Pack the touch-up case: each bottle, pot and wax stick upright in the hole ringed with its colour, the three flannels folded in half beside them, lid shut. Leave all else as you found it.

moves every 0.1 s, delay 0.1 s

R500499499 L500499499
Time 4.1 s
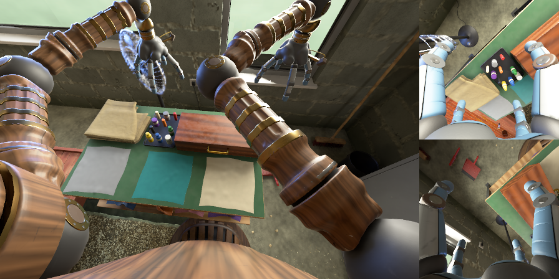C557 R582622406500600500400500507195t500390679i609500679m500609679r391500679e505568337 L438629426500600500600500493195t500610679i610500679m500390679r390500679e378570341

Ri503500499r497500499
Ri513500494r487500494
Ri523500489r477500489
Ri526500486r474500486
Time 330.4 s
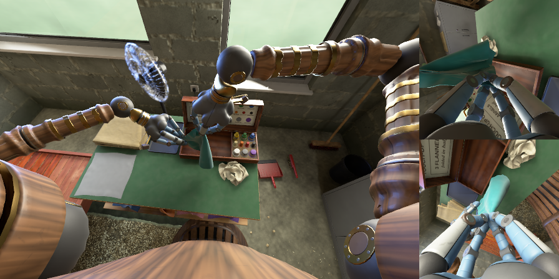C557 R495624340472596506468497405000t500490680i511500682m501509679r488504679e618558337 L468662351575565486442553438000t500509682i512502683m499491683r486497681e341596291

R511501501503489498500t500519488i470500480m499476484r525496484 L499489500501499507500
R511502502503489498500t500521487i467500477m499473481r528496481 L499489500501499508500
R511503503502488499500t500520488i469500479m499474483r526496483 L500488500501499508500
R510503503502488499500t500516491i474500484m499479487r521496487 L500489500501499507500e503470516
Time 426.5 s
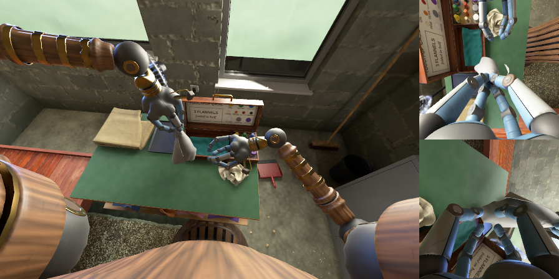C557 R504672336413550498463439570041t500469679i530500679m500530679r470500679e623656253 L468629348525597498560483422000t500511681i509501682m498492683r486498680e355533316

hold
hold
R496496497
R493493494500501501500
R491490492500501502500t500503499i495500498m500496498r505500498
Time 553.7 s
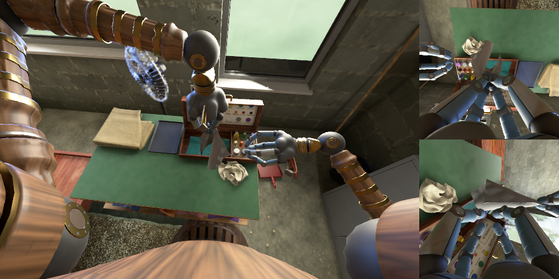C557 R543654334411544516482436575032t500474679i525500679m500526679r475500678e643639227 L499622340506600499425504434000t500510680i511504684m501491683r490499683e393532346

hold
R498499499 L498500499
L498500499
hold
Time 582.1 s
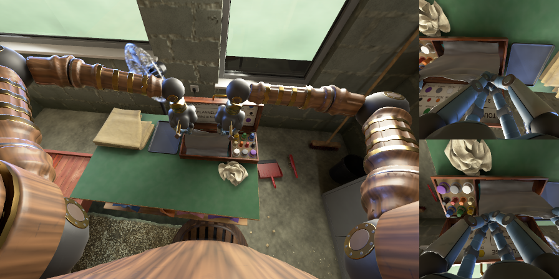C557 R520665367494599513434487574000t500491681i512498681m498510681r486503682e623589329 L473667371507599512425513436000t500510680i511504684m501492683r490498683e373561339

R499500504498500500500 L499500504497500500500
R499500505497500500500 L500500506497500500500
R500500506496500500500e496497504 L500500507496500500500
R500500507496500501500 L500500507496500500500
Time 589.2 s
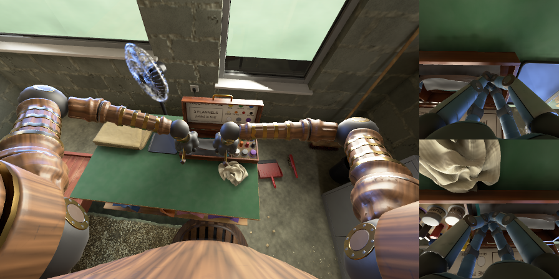C557 R519704363498597526434480572000t500491681i512498681m498510681r486503682e619611324 L472705366505597525424520438000t500510680i512504684m501492683r490499683e376590338

R499499496494500500500 L500498496494500500500
R499498496494500501500 L499498495494500500500
R499498495495500501500 L499498495494500500500
R499498495495500500500i462502471m502461470r541497471 L500498495495500500500i456496471m499542471r543502469
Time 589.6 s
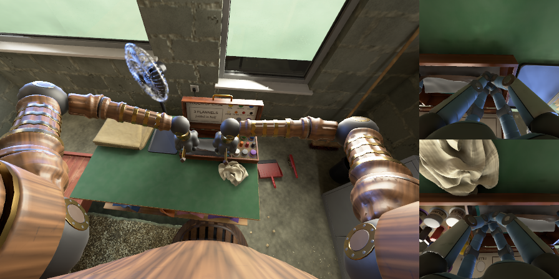C557 R519704361497598518434485574000t500491681i512498681m498510681r486503682e619610324 L472704364504598517424514436000t500510680i512504684m501492683r490498683e377587339

R499498497t500521486i470502478m502470478r533497477 L500499496t500480486i466496479m499534478r532502478
R499499498t500504495i488502490m502490491r515497489 Lt500494494i485496489m499512491r510502492
Rt500492501i501502497m502505498r501497496 Lt500505499i502496495m499494498r497502496
Rt500492500i502502498m502505498r500497497 Lt500505499i508496497m499493495r492502498
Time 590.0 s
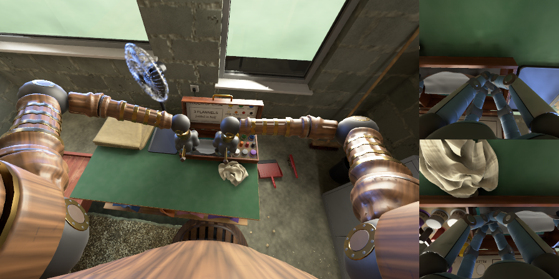C557 R519703360498599514434488574001t500490680i513498680m499510680r485503681e619610324 L472704363504599514424512436001t500511679i512504684m501490683r488498682e378587339

Rt500494499i502502498m501505498r500497497 Lt500505500i507495497m499492496r496503496
Ri501502499m501504499 Li503496495m499494496r497502496
Rt500501499m500502500r499500500 Lt500501501i499499498m500498500r500500499
Rt500497500i504500501m500504501r495500501 Lt500503500i501500500m500497501r497500501
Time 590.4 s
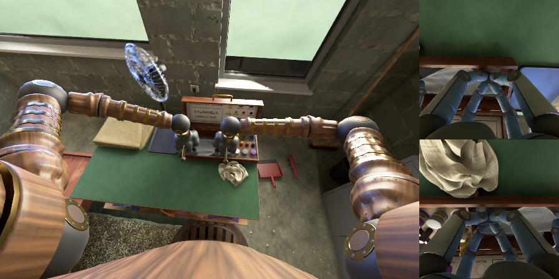C557 R519703360498599514434488574012t500484678i515500678m500516678r486500678e619610324 L472704363504599514424512436013t500516679i517499678m500483677r484501677e378587339

Rr496500501 L499499499
Li502501501
R499499499 Lr499500500
Rt500498500i503500500m500503500r497500500 Lt500503500i503501500m500498500r497500500
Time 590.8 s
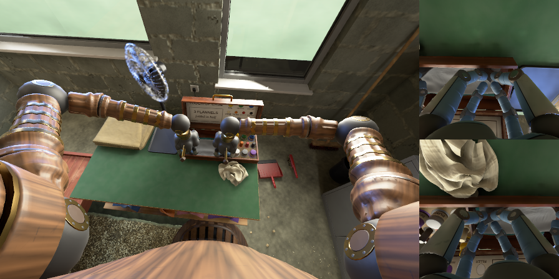C557 R519703360498599514434488574018t500481679i519500679m500519679r482500679e619610324 L472704363504599514424512436018t500518679i518500679m500481679r482500679e377587339

Rt500498500 Li503500500m500498500
R499499498 L499499498
hold
hold
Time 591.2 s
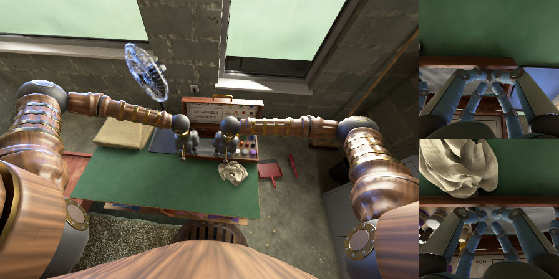C557 R519703359498599514434488574022t500479679i521500679m500521679r479500679e619610324 L472703363504599514424512436022t500521679i521500679m500479679r479500679e377587339

hold
R500498499 L499499499
R499497498499500500500 L499497498499500500500
R499496497498500500500 L500496497498500500500
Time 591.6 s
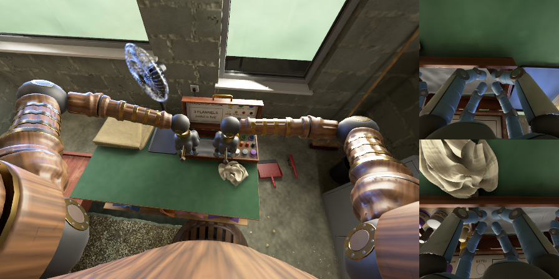C557 R519703359498599514434488574022t500479679i521500679m500521679r479500679e619610324 L472703363504599513424512436022t500521679i521500679m500479679r479500679e377586339

R499494497498500500500 L500494496498500500500
R499492496498500501500 L499492496497500500500e501491503
R500490495497500502500 L498489496496500499500
R501487495496500503500e507493499 L498487496496500497500
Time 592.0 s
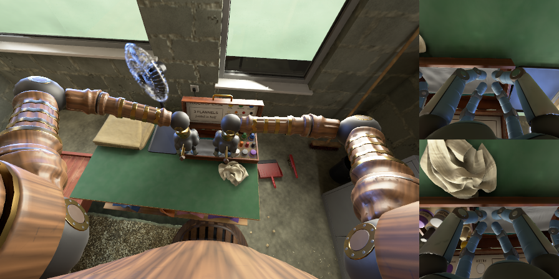C557 R519700358496599510434490575022t500479679i521500679m500521679r479500679e619609324 L472700361504599509424509435022t500521679i521500679m500479679r479500679e377584340

R502483496496500504500 L496484496495500496500
R504481497496500505500 L493481498495500495500
R506480499495500506500 L493479501495500495500
R506478502495500506500 L493479502495500495500e487485492
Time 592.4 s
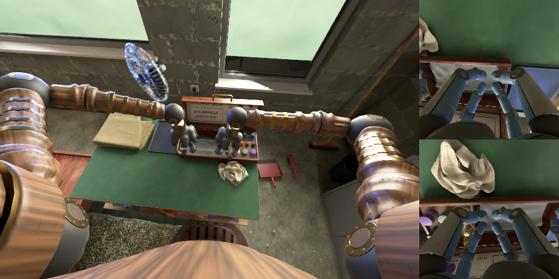C557 R520692356490599504435490575022t500479679i521500679m500521679r479500679e624606322 L470692360510599502425509435022t500521679i521500679m500479679r479500679e372579337

R505479503496500505500 L494480505495500495500
R505482505496500505500 L494482505495500495500
R504487504497500504500 L496486505496500496500
R503491503498500502500 L497491503497500498500
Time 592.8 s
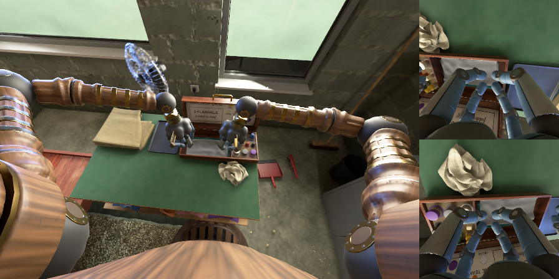C557 R523684358481598498436489576023t500479679i521500679m500521679r479500679e630603319 L468684362517598495426510434022t500521679i521500679m500479679r479500679e367574333

R500495501499500501500 L498496501499500499500
hold
L499500499
R500500499
hold
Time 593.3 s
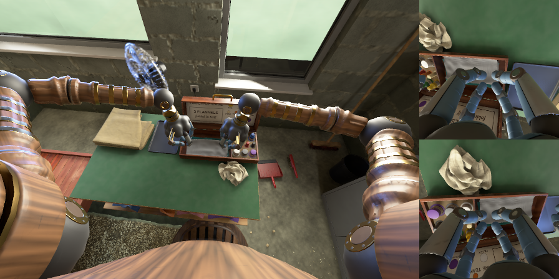C557 R523682359480598497436489576023t500479679i521500679m500521679r479500679e631603318 L468682363519598493426510434022t500521679i521500679m500479679r479500679e365573332

hold
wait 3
R497502500499500499500t500502499i497500499m500497499r502500499 L501502500t500498500i497500499m500503499r503500499
R495505502t500505498i492500497m500493497r507500497 L504505501499500501500t500495497i492500496m500507496r508500496
R493508503499500499500t500501500i499500500m500499500r501500500e491500508 L505508501t500499499i498500499m500501499r502500499
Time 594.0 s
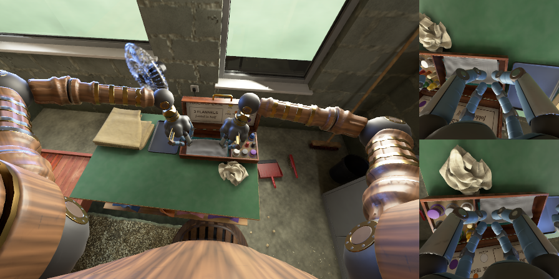C557 R523683359480598496436490576022t500479679i521500679m500521679r479500679e631603319 L468683363519598493426510434022t500521679i521500679m500479679r479500679e366573333

R493510503499500499500t500504498i493500496m500493496r507500496 L506509501499500502500t500495498i493500497m500507497r507500497
R492511503499499498500t500499502i501500502m500501502r498500502 L506512502t500502502i502500502m500497502r498500502
R491513503499499498500t500501500i499500500m500499500r501500500 L507514502499501502500t500499502i499500502m500500502r501500502
R492516503499500498500t500506496i490500495m500491495r509500495 L506515502t500498502i500500503m500500503r500500503e515509510
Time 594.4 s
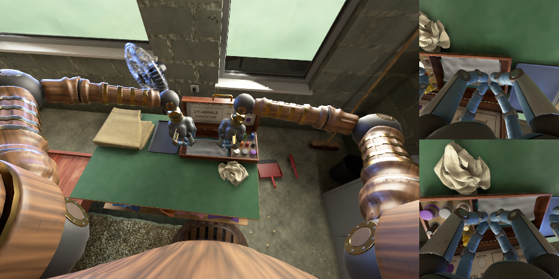C557 R520687361482598494435493576013t500483677i515500676m500515676r484500676e626604322 L471687364516598492425507434012t500517677i515500676m500485676r485500676e370576336

R492517503499500498500t500503500i498500501m500498501r502500501 L506517502499500502500t500496500i497500501r503500501e515508510
R493518503499500498500i499500502 L505519502t500495500i495500500m500505500r505500500e515510509
R493519503t500499503i501500503m500501503r498500504 L505519502499500502500t500496498i494500497m500506497r507500497e515513508
R494519502499500498500t500503501i497500501m500497501r502500501 L504519502499500502500t500489494i484500490m500516490r517500490e515515507
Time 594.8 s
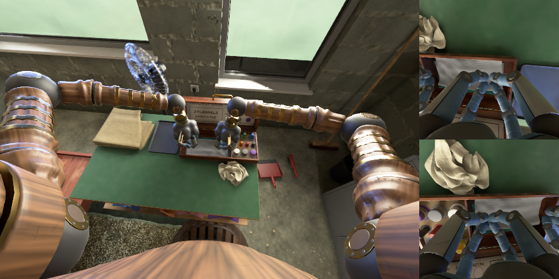C557 R517695362485599492435497576009t500485678i513500678m500514678r486500677e620607325 L474695365513599489425503434010t500514679i514500679m500485679r486500679e376580340

R495519501t500504500i496500500m500496500r504500500 L504519501500500502500t500496500i496500500m500504500r505500500e514514506
R495519502500500499500t500505500i495500500m500495500r505500500 L503519500e512512505
R496518501500500499500t500505500i494500500m500494500r505500500 L502518501500500501500t500497501
R497517501500500498500t500506499i494500499m500494499r506500499 L502517501500500501500t500494499i494500499m500506499r506500499
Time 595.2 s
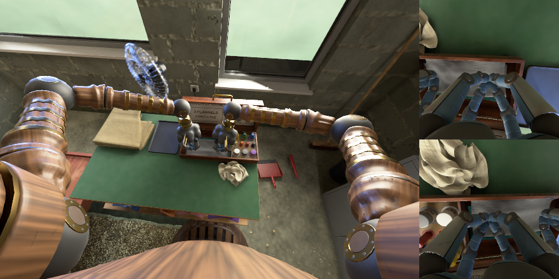C557 R515704364487599490435499576005t500488679i512500680m500513680r487500679e615611326 L476704366510599488425500434005t500512680i512500680m500487680r489500680e382586342

R498514501t500503498i495500497m500495497r504500497 L501515500501500501500t500494497i493500496m500507496r508500496
R498508500t500507497i491500495m500491495r509500496 L500508499t500494497i492500496m500508496r509500495
Rt500510495i485500492m500485492r514500493 Lt500493497i491500496m500509496r510500495
R499499500t500519489i473500483m500473483r526500484 L500500500t500485491i480500488m500520488r521500487
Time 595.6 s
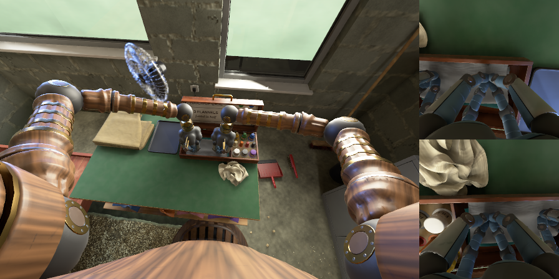C557 R514710364489599490435500576003t500489680i511500680m500512680r488500680e612613326 L477710367509599489425499434003t500511680i511500680m500488680r490500681e385590343

R500499502t500526482i462500471m500462472r537500472 L499500503t500477485i468500478m500532478r533500477
R500499503t500526482i462500471r537500472 L500500505t500473481i463501471m500537471r539500470
R499499503 L500500505m500537472r538501471
R499499504 L500499504i464501472
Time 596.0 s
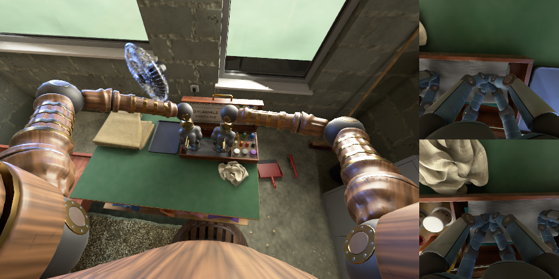C557 R515710365489599490435500576000t500491679i509500680m500510680r490500680e612613327 L477710369509599489425499434000t500509679i509499680m500489680r491499680e385590343

R500499504 L499499505m500536473
R500499503 L499500505
R499500503 L500500504
R499500503 L500499504
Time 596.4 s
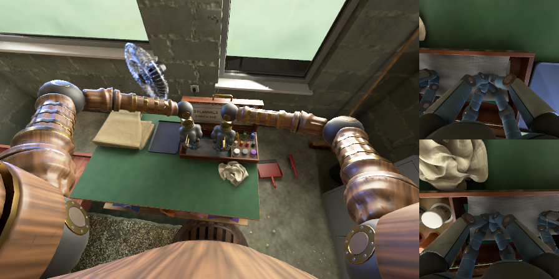C557 R515710367489599490435500576000t500491679i509500680m500510680r490500679e611613327 L477710371509599489425499434000t500509679i509499679m500490679r491499680e386590344

R500500502 L500499504
hold
R500498500 L499499500
R500493500e500494503 L498494500499500500500
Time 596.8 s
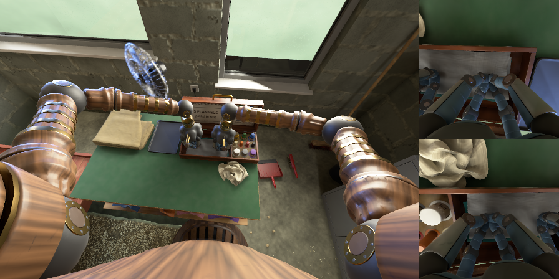C557 R515710369489599490435500576000t500491679i509500680m500510680r490500679e611613327 L477710373509599489425499434000t500509679i509499679m500490679r491499680e387590344

R500487500499500500500e501491504 L498487500
R501483500498500500500 L498483501498500500500
R501481500497500500500 L497481501497500500500e500488503
R502480500497500501500 L496480502496500500500
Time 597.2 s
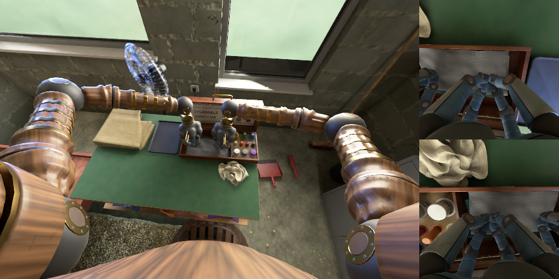C557 R515705369489599489435501576000t500491679i509500680m500510680r490500679e612610328 L477705373509599487425498434000t500509679i509499679m500490679r491499680e386588344

R503479499497500502500 L496479502495500499500
R505479499496500501500 L496478502495500499500t500481487i472500480m501529480r530500479
R505478499496500501500t500523485i466500475m500466476r533500476 L495478502495500499500t500487491i480499487m501520487r521499486
R505480499496500501500t500516489i475500483m500475483r524501484e504490502 L494480502495499499500t500493495i490499493m502511493r512499493
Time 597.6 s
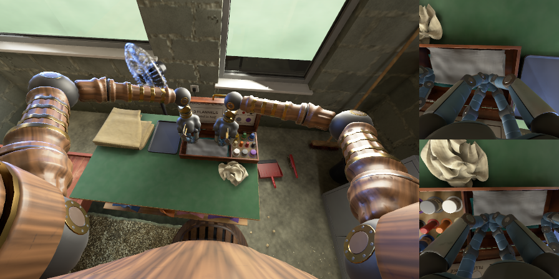C557 R517696369487598484435504576000t500491679i509500680m500510680r490500679e614607329 L475696374510598480425494434000t500509679i509499679m500489680r491499680e384583344

R506481499496500501500t500510494i484501490m499484490r515501491 L494482502495499499500t500497498i495499497m502505497r506498497
R506483499496500501500t500503497i493501496m499494496r506502496 L495484502495500499500i495500497e501492502
R505487499497500501500t500503497i494501496m498495496r505501496 L495487501496500500500m501506496r506498496e503494503
R502492500i494501496m499494496r505501496 L497492500t500496497m501506496
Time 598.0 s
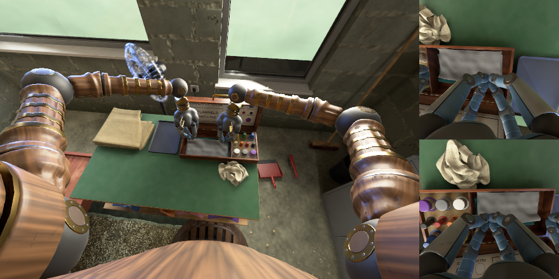C557 R520688369485596478435507576002t500490680i510501680m499511680r489500680e617603328 L474688375511596473425491434004t500511680i511499680m501487680r490499681e383580344

L499497499
Rt500504498 Li494500496
Lr506499497
R499499497i494501497m500494496r506500497 L498499498500500499500t500497498i495500497
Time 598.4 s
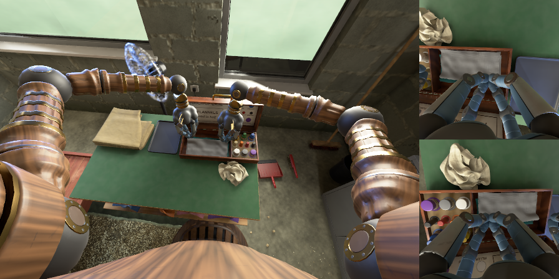C557 R521686369484596477435507576003t500489679i511501680m499512680r488500679e618602328 L473686375511595472425489435004t500511679i511499679m501487680r490499680e383579344

R501497491503501499500 L494495494501499496500m501506497
R504495485506501498500t500503498 L490491489502499493500i495501497
R505492479508502497500t500501498i497501497m500497497r503500498 L486488484503498490500t500498499i497501498m501503498r503499498
R505492475509502497500t500498499i502501499m499501499r499500499e517492491 L485488481504498488500t500502499i502501499m501499499r497499499
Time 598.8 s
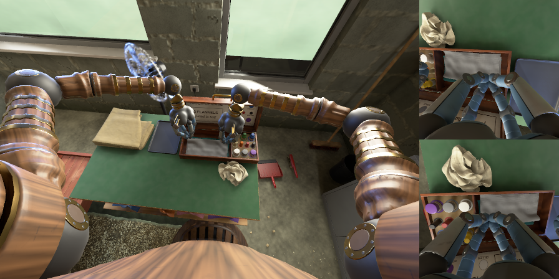C558 R522684364486598483436504577004t500489679i511501680m499512679r488500679e621602326 L470683372518595474425496434005t500512679i511500679m501487679r490499680e376579340

R506494473510502497500t500492500i509500500m499507500r492500500 L485488479504497487500t500507499i507500499m501494499r492499499
R507496471510502496500t500495500i507501500m500505500r494500500 L487487478504497486500t500505500i505500500m501496500r494499500e461510459
R507498470507503496500t500492500i509500500m500508500r491500500 L490488475504497485500t500507500i507500500m500494500r492500500e463513455
R507499469503505497500t500496500i505500500m501505500r496500500 L493491473504497485500i506500500m500495500r494501500e465518451
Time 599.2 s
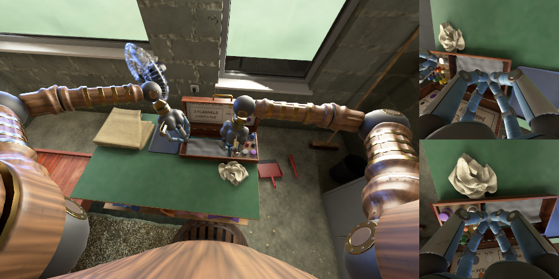C557 R525682353491600499439495579015t500482678i517501679m499517679r483500679e629599322 L466678364538591481429515431014t500517678i516500678m502483679r484498679e358582324

R507501468500506497500t500494500i507499500m501507500r494500500 L495492472504498484500t500504500i505500500m499495500r495501500e470523449
R507503469499507497500i504499500m501504500 L497493472504499484500t500504500i505500500m499496500r496501500
R507504470499507497500t500495500i505499500m500505500r494500500 L499494472504499484500m499497500r497501500
R506505471499506497500i504500500 L501495471503499485500t500504500i504500500m500496500r496500500
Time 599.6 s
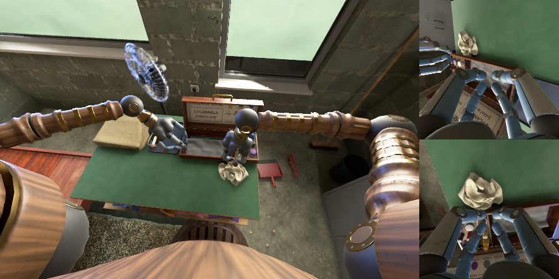C557 R529683340495600501447497585028t500476678i523501679m500524679r477500679e633601318 L465674352559580489438536431025t500522678i522500678m501478679r478499679e344591301

R505506472499505497500t500496500i505500500m500505500r495500500 L502496473503500486500m500497500r497500500
R504506474499505498500t500497500 L503498475503500488500m500497500r497500500e494524458
R505506478499504498500t500497500i503500500m501504500r497500500e501505496 L505499478502499489500m499499500r499501500e497520465
R504506483500503498500e500503498 L505499482502499491500e500518471
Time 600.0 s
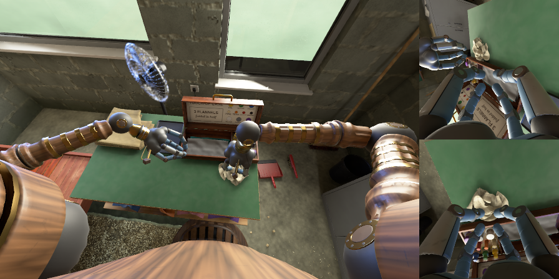C557 R532686329498600500454499589037t500472678i528500679m499528678r472500679e635605314 L467672341574567493447551432031t500526678i525500678m501475678r475499679e339603279

R502504490500502499500 L503499489501500495500e502512484
L501500496
R500500499
hold
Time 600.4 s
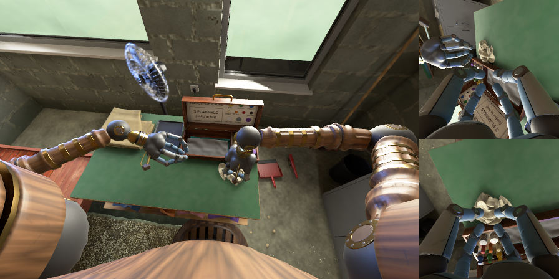C557 R532687325500600501456499590040t500470678i529500679m500530679r470500679e635606314 L468672338578562495451556433031t500526678i525500678m500474678r474500679e339608271

hold
hold
hold
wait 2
R499504498500504500500i498500499m500498499r502500499
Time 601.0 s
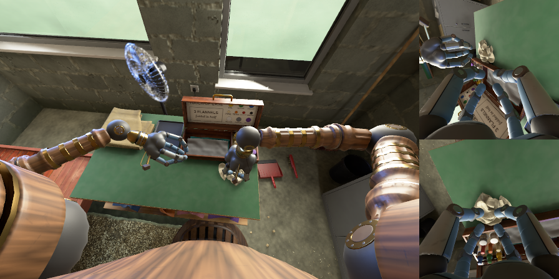C557 R532687325500600500456500590040t500470678i529500679m500530679r470500679e635606314 L468672338578562494451555433031t500526678i525500678m500474678r474500679e339608271

R498509497500508500500t500504498i493500497m500494497r507500497 L500499498
R498513497500511500500t500499500i499500500m500499500r501500500
R499514497500512500500t500504498i493500497m500493497r507500497 L500500499
R498516496500514500500t500499502i502500502m500502502r498500502
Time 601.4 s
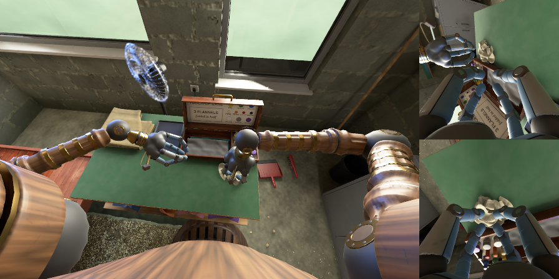C557 R532692325500600500468500595036t500472677i526500677m500527677r474500677e634610312 L468671337578562494451555433031t500526678i525500678m500474678r474500679e339608271

R498517497500515500500t500502502i499500502m500499502r501500502
R499518497500515500500t500501501m500500502
R499518497501515500500t500502499i497500499m500497499r503500499
R499518498501510500500t500508496i488500494m500488494r512500494e497512493
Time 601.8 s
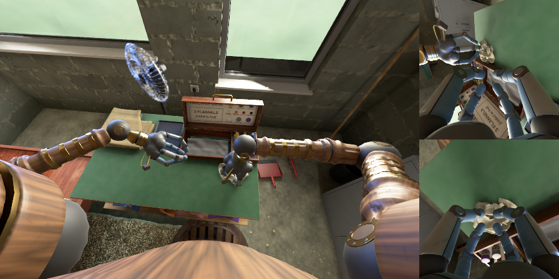C557 R531700323500600500491500600033t500474679i525500679m500526679r474500679e633619306 L468672338578562494451555433031t500526678i525500678m500474678r474500679e339608271

R500518499500505500500t500501500i497500499m500498500r503500499
R500517500500502500500t500504499i494500498m500495498r506500498
R500515499t500505497i492500496m500492496r508500496
R500512498t500498501i505500502m500504502r495500502
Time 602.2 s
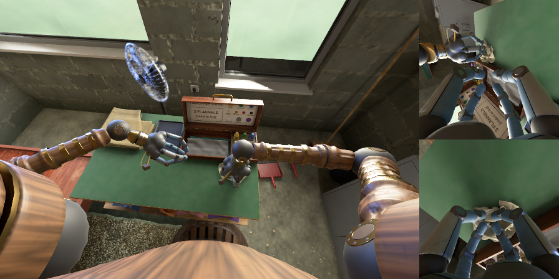C557 R531708324500600500498500600022t500478677i518500676m500520676r481500676e632623304 L468671338578562494451555433031t500526678i525500678m500474678r474500679e339608271

R500510500
R500506500
hold
Rt500500501r497500502
